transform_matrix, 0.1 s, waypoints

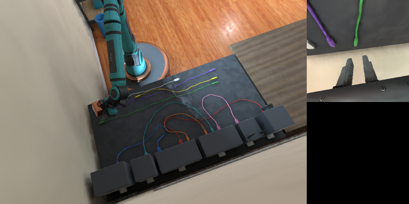R 661 -104 67, 43 -63 -65, 82 57 0, 22. Camera 1003 342 1133, -38 -11 -92, -3 99 -11
matrix: -0.365 0.825 0.431 0.661 0.532 0.565 -0.631 -0.104 -0.764 -0.001 -0.645 0.067; gripper: 0.022

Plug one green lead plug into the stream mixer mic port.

matrix: -0.224 0.937 0.267 0.676 0.602 0.348 -0.719 -0.119 -0.767 0.000 -0.642 0.017
